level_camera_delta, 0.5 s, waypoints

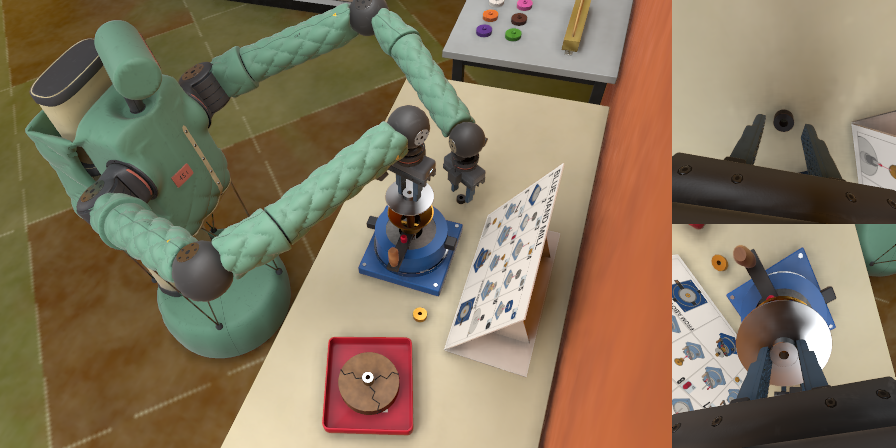R 46 1035 845, -1 100 0, -79 0 62, 31. L 200 1252 1006, 0 100 0, 60 0 -80, 44. Base. Camera 1288, -10 80 59, 99 12 0

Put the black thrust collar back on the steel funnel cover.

R500511499500499499469 L500500500500500500500 B500500500
